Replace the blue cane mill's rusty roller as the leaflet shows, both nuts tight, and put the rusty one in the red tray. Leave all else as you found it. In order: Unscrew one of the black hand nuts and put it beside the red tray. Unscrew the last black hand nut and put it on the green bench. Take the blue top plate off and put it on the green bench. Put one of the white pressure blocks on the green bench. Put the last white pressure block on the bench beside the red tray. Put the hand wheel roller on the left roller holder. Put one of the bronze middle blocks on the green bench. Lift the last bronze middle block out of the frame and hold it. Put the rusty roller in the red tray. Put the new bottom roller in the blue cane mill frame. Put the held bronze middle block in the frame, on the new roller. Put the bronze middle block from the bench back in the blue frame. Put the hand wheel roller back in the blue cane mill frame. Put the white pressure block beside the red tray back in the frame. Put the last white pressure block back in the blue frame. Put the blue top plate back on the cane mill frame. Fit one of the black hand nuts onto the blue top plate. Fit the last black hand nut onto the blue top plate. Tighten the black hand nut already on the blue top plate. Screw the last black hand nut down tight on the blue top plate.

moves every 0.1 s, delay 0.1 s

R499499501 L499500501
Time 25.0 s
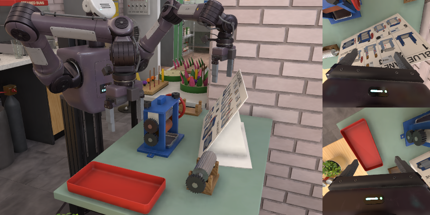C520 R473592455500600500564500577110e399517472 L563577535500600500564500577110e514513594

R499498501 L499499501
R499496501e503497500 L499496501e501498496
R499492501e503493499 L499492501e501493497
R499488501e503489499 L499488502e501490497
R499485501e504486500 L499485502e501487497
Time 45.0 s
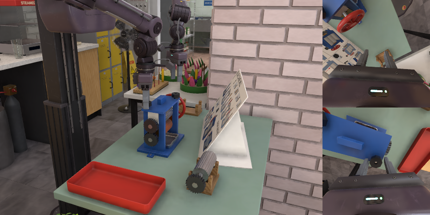C520 R487594503500600500488500401046e447495449 L518588575500600500454500589047e519482639

R498500500500554500500e500507502
R499500500500554500500e502497501
R499499500500554500500
R499499500500555500500e502500502
R498500500500555500500
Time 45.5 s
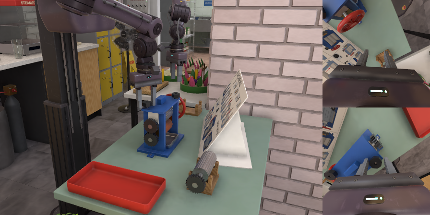C520 R487595503500600500405500469046e445498449 L518588575500600500454500589047e519482639

R499499500500554500500e501501501
R498500499500554500500e502497501
R499499499500554500500
R498499500500555500500e501500501
R498500500500550500500
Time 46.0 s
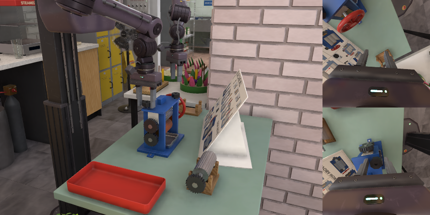C520 R487595503500600500418500558046e445499448 L518588575500600500454500589047e519482639

R499499500500542500500e501501501
R499500500500529500500e502498501
R499499500500513500500
hold
hold
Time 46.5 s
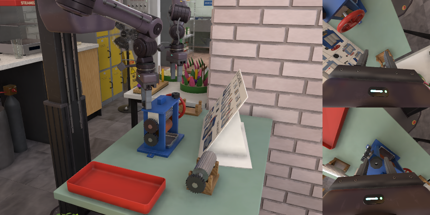C520 R487595503500600500471500596046e446498449 L518588575500600500454500589047e519482639

hold
R499500499500499500460
R499500499500500500460
R499499500500500500460
hold
R498499500500500500460
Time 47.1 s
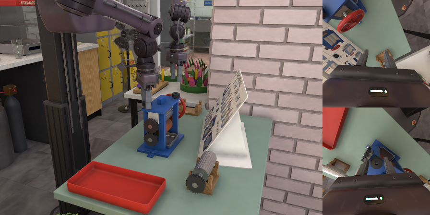C520 R487595503500600500470500595037e446498449 L518588575500600500454500589047e519482639

R498500499500500500467
hold
hold
R498500499500491500500
R498500499500475499500
R498500499500460499500e504491502
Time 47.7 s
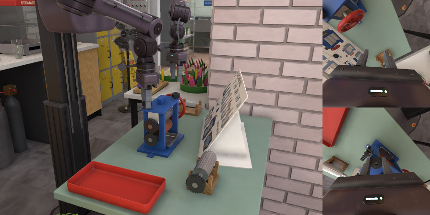C520 R487595503500600500460500592032e446498449 L518588575500600500454500589047e519482639

R498500500500451500500
R498500500500447500500
R498500500500445500500e506486503
R498500500500445500500
R497500500500445500500
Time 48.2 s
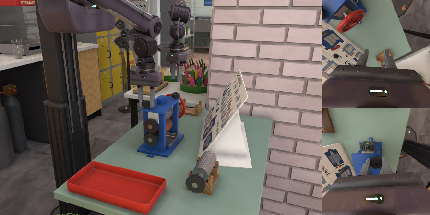C520 R487595503500600500402500521032e448492450 L518588575500600500454500589047e519482639

R497500500501445500500e506486506
R497500500501446500500
R497500500500446500500
R496500500500445500500e506484506
R496500500500445500500e507483508
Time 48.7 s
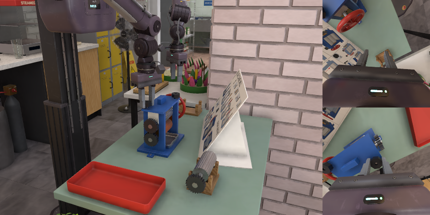C520 R487594503500600500432500426032e451484453 L518588575500600500454500589047e519482639

R496500500500446500500e504493505
R496500499500446500500e502498503
R496500499500445501500e501501501
R496500499500445501500e501499501
R496500499500446500500e501500501
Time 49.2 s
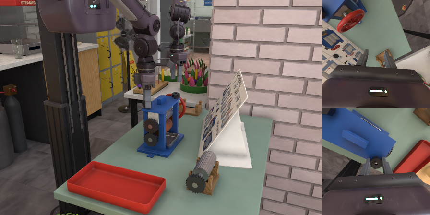C520 R487594503500600500529500404032e453480455 L518588575500600500454500589047e519482639

R496500498500446500500e500499500
R496500498500445500500e500502500
R496500498500445500500e500500500
R496500498500446500500e501501501
R497500498500450500500e501500501
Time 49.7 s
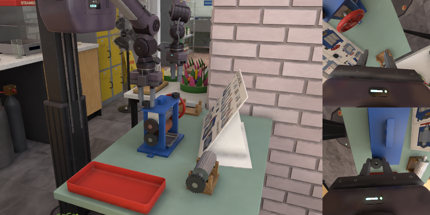C520 R487594504500600500597500476032e453479455 L518588575500600500454500589047e519482639

R497500497499458500500e499503498
R497500497499471500500
R497500497500487500500
hold
hold
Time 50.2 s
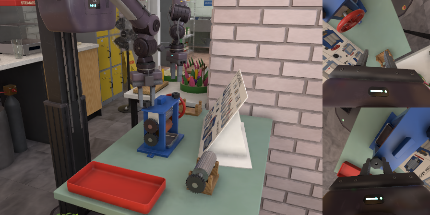C520 R487594504500600500595500530032e453479455 L518588575500600500454500589047e519482639

hold
R497500497499500500514
hold
hold
hold
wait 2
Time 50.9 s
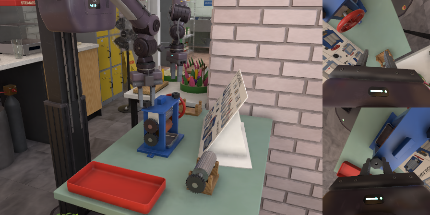C520 R487594504500600500595500531032e453479455 L518588575500600500454500589047e519482639

R498499499500501500500
hold
R500499501500510500500
R500500501500526500500
R499500500500540500500
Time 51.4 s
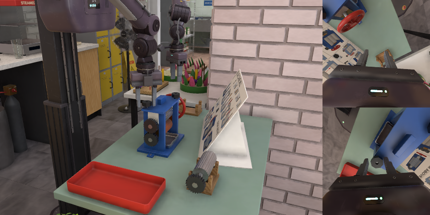C520 R486594503500600500598500519046e453480455 L518588575500600500454500589047e519482639

R498499499500548499500
R498499499500552499500
R498500499500554500500
R499500500500555500500
R499500500500555500500
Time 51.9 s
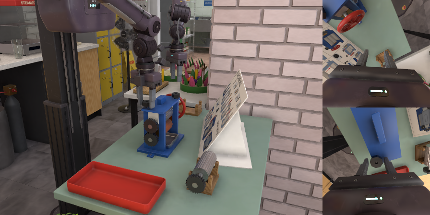C520 R486594503500600500573500431046e450487451 L518588575500600500454500589047e519482639

R499499500500554500500
R498499500500554500500
R498500499500554500500e497511499
R498500500500554500500
R499499500500554500500
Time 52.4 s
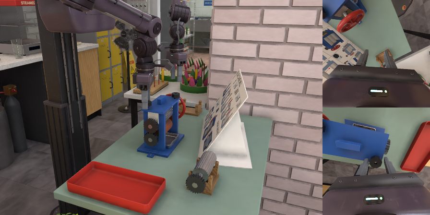C520 R486594503500600500468500405046e446496449 L518588575500600500454500589047e519483639

R499499500500554500500e499507501
R499500499500555500500e502500502
R499500500500555500500
R498499500500554500500e502499502
R498500500500554500500
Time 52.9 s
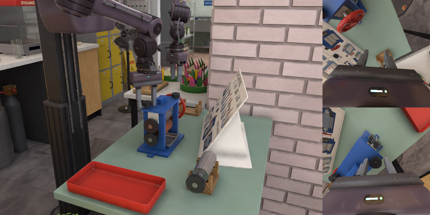C520 R487594503500600500405500469046e445499448 L518588575500600500454500589047e519483639

R499499500500554500500e502497501
R498500499500555500500e502498501
R499499499500555500500e501500501
R498500500500554500500e501500501
R499499500500550500500
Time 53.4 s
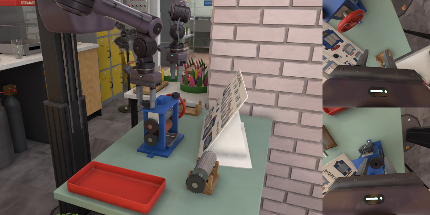C520 R487594503500600500425500566046e445498449 L518588575500600500454500589047e519482639

R499499500500542500500e499505500
R498500500500529500500e502498501
R499499500500513500500
hold
hold
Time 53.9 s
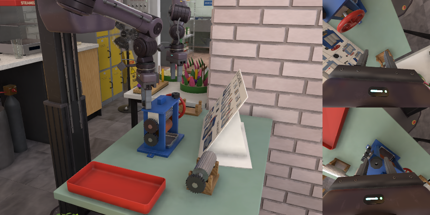C520 R487594503500600500471500596046e446498449 L518588575500600500454500589047e519482639

hold
R498500499500500500460
R498500499500500500460
R498500500500500500460
R499499500500500500460
R499499499500500500467
hold
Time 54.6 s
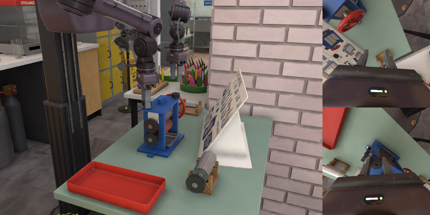C520 R486594503500600500471500596032e446498449 L518588575500600500454500589047e519482639

R499499499500491500500
R499499500500474499500
R499499500500460499500
R499499500500451500500e505489502
R499499500500447500500
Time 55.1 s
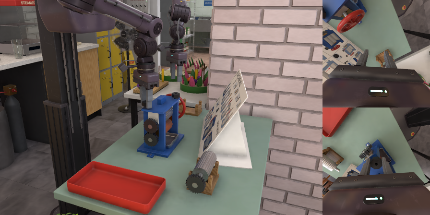C520 R487594503500600500439500580032e446496449 L518588575500600500454500589047e519482639

R498499500500446500500e506485503
R498499501500446500500
R498499501501446500500
R497499501501445500500e506485504
R497499501500445500500
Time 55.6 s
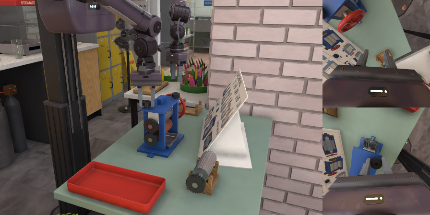C520 R487594503500600500400500490032e449489451 L518588575500600500454500589047e519483639

R496499501500445500500
R496499501500446500500
R496499500500446500500e506485507
R495499500500445500500e505488506
R495499500500445501500e502495502
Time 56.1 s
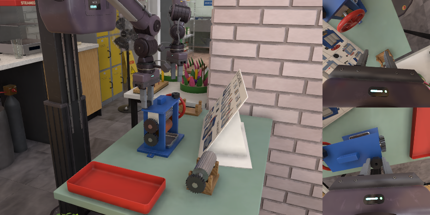C520 R487594503500600500458500409032e453481454 L518588575500600500454500589047e519483639

R495499499500445501500e501499501
R495499499500446500500e500499500
R495499499500446500500e500502500
R495499498500446500500e501500502
R495499498500446500500e500500500
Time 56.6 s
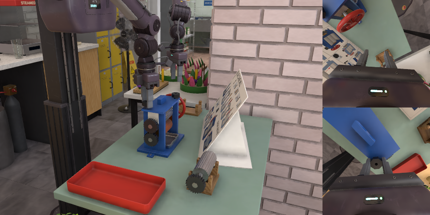C520 R487594504500600500556500417032e453479455 L518588575500600500454500589047e519482639

R496499497500445500500e500500500
R496499497500445500500e499502499
R496499497499450500500e500500500
R497499497499458500500e503494504
R497499497500471500500
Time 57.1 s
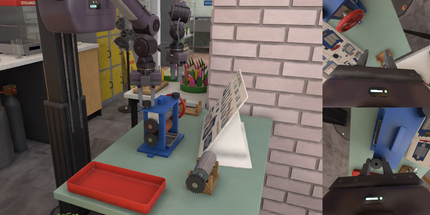C520 R487594504500600500599500512032e454478455 L518588575500600500454500589047e519482639

R497499497499487500500
hold
hold
R498499497499501500514
hold
hold
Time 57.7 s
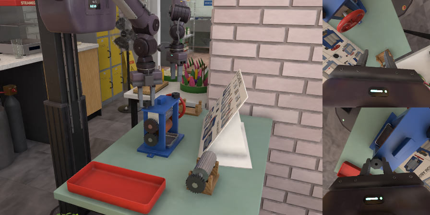C520 R487594504500600500595500530032e454477456 L518588575500600500454500589047e519483639

hold
hold
R498499499500500500500
R498500500500509500500
R499500500500526500500
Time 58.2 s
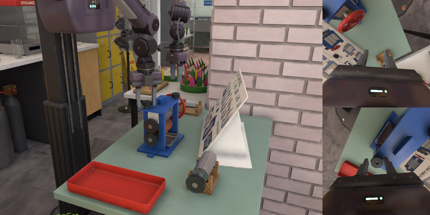C520 R486594503500600500596500528046e454477456 L518588575500600500454500589047e519483639

R499500500500540500500
R499499499500549500500
R498499499500553500500
R498500500500554499500
R499500500500554499500e495514495
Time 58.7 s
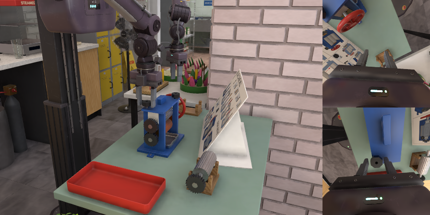C520 R487594503500600500585500448046e451484452 L518588575500600500454500589047e519483639

R499499500500554500500
R499499499500554500500
R498500500500555500500
R498500500500554500500e497512499
R498500500500554500500
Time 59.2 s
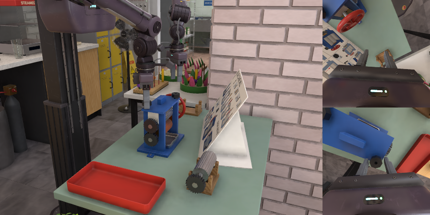C520 R487594503500600500498500400046e448492450 L518588575500600500454500589047e519482639

R499499500500554500500
R499500500500555500500
R499500499499554500500e498510500
R498499499500554500500e501500501
R499499500500555500500
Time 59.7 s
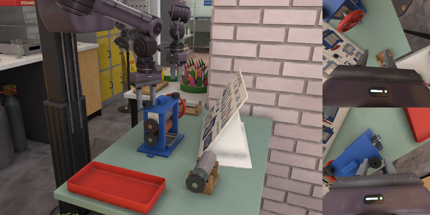C520 R487594503500600500413500450046e445498449 L518588575500600500454500589047e519482639

R499499500500554500500e501501501
R498500500500554500500e502498501
R499499500500554500500e501500501
R498499500500554500500e501500501
R498500500500555500500e500501500
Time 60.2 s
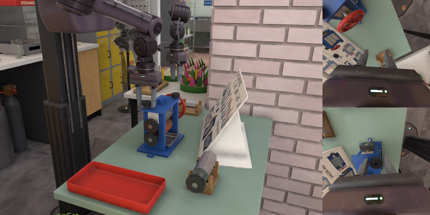C520 R487594503500600500418500558046e446498449 L518588575500600500454500589047e519482639

R498500500500550500500e501498500
R499499499500542500500e503496502
R499499500500529500500
R499499500500513500500
hold
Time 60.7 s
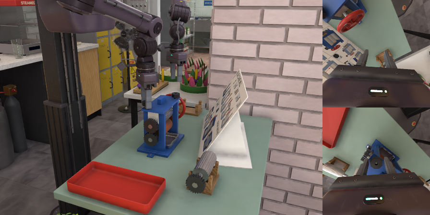C520 R487594503500600500470500595046e446497449 L518588575500600500454500589047e519482639

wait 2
R498500500500500500460
R498500500500500500460
R499500500500500500460
hold
R498499500500500500460
R498499499500500499490
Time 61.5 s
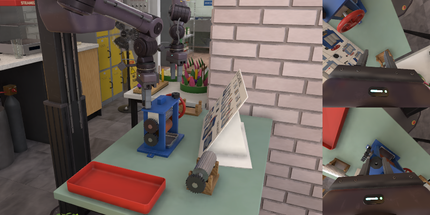C520 R487594503500600500470500596033e446498449 L518588575500600500454500589047e519482639

R498499499500491499490
R498499499500475500490
R498499499500460500500e504489501
R498499500500451500500
R498499500500447500500
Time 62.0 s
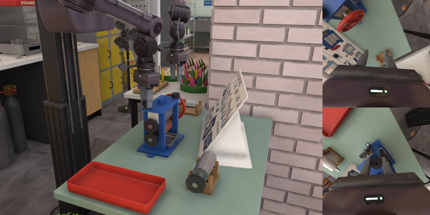C520 R487594503500600499432500574032e447494449 L518588575500600500454500589047e519482639

R498499500501446500500e505486503
R498499500501446500500
R497499500500446500500
R497499500500445500500
R497499500501445500500e507485507
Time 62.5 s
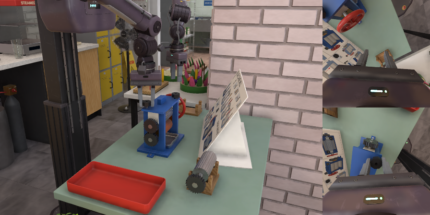C520 R487594503500600499400500491032e449488451 L518588575500600500454500589047e519482639

R497499500500446501500
R496499500500446500500
R496499500500446500500
R496499500500446501500e505492506
R496499499500445501500e504494505
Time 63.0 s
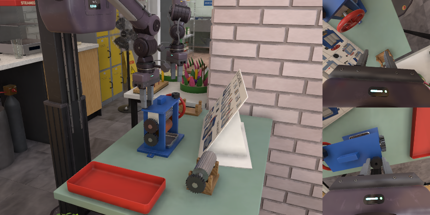C520 R487594503501600500466500406032e453480454 L518588575500600500454500589047e519482639

R496499499500445500500e500499500
R496499499500446500500e500500500
R496499499499446500500e501502501
R496499498499446500500e501499501
R496499498500446500500e500501500
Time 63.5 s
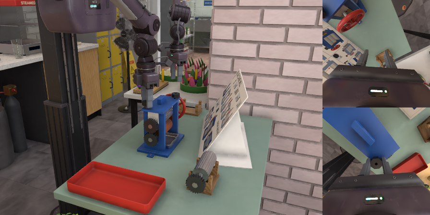C520 R487594504500600500555500417032e453479455 L518588575500600500454500589047e519482639

R496499498499446500500e501502501
R496499498499445500500e501502501
R497499498500450500500e501498501
R497499498499458500500e500500499
R497498498499471500500
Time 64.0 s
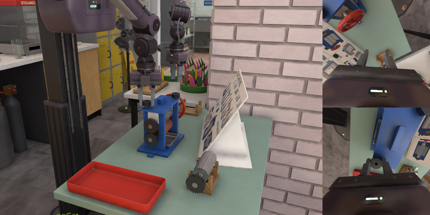C520 R487594504500600500600500510032e453479455 L518588575500600500454500589047e519482639

R497496498500487500500
R498495498
hold
hold
R498499498
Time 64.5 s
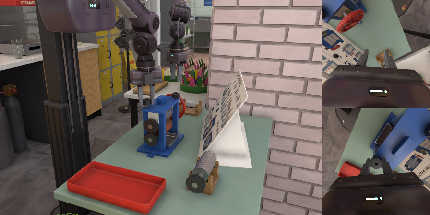C520 R487593504500600501596500529032e453478454 L518588575500600500454500589047e519482639

hold
R498492498
R498479498
R496474494499509500500
R494479488500524500500
R491494481500538500500 L498498494500499500500
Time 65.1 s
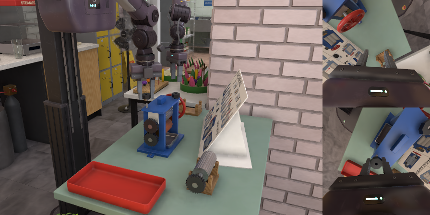C520 R486586502500600500597500523032e450474453 L518588575500600500454500589047e519482639

R490513477500547500500 L498495483500497500500
R489527474500550500500 L497492469500495500500
R489532473500551500500 L496490458500492500500
R489534474500552500500 L496489452500491500500
R489535475499552499500 L495488450500491500500
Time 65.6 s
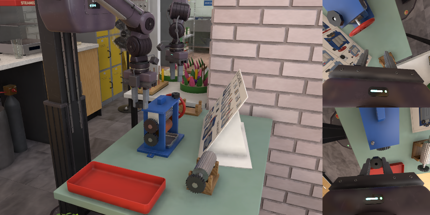C520 R481595489499600500575501434032e438487442 L517585560500600499445500584047e525481623

R488536475499551499500 L495487449500490500500
R488536475500551499500e482525493 L495487449500490500500
R489537476500550499500 L496497456500491500500
R490539478500547500500 L497513468500494499500
R493540484500536500500 L498525481499497499500
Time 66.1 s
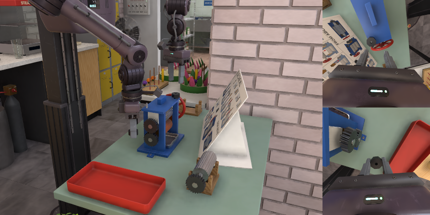C520 R476614476500600500497500400032e430498439 L516581535500600500432500574047e527482602

R496540492500520500500 L499530493
R498536498499509499500 L501526500
R499530501 L501518503500500500500e499508495
R500521501e509512509 L499509502e499503495
R499512501 L499503501e499501497
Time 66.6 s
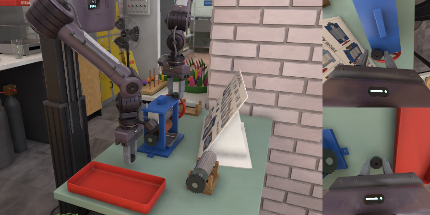C520 R474635471500600500460500408032e429512442 L516594530500600500430500572047e526489594

R499506501 L499500501
R499505501
R500504501
hold
hold
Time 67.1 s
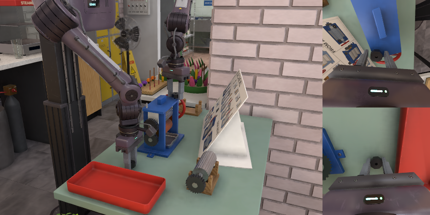C520 R473640471500600500461500408032e431514445 L515595530500600500431500572047e526489593

hold
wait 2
L501500502
L501500503
hold
hold
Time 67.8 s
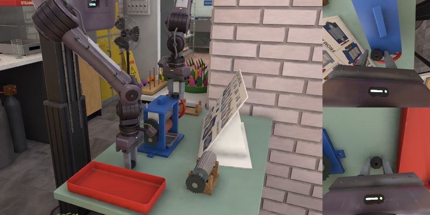C520 R474640471500600500461500408032e431514445 L516595531500600500430500572047e526489594

hold
R499500501500500500512 L499499501500500500460
L499499501500500500460
L499499501500500500460
hold
hold
L499499501500500500465
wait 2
R499494500 L500499500499493500500
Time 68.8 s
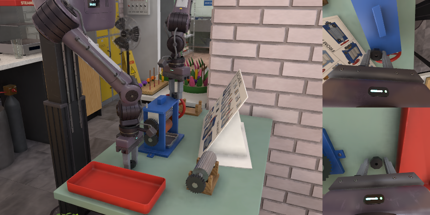C520 R474640471500600500461500408044e431514445 L516595531500600500430500572032e526489594

R499481500 L500499500499478500500
R500467500500504500500 L500499500499464500500
R499456499500513500500 L500499500499453500500
R497451497500526501500 L500499500499448500500
R496452494500540501500 L500499500499447500500
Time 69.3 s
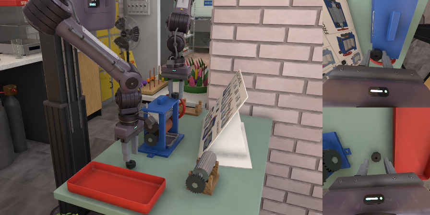C520 R473624471501600500448500414044e424505439 L515595531500600500402500521032e526495596

R496454493500550500500e480484489 L500499500499446499500
R495456493500553500500e481485491 L500499500499446499500
R496457493500553501500e482487493 L501499500499447499500e500505501
R495458493501553501500e484488494 L501499500499447499500e500500499
R495461494500548501500 L501499500499446499500e500501500
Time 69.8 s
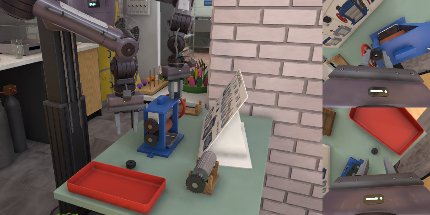C520 R472600466501600500400501491044e412497433 L515595531500600500431500428032e526499598

R497470495500537501500 L501499500499446499500e500499499
R498481497500524501500 L501499501500447499500
R499491499500511500500 L501499501500447499500e500499498
L501499501500446499500
L501499501500446499500e500498497
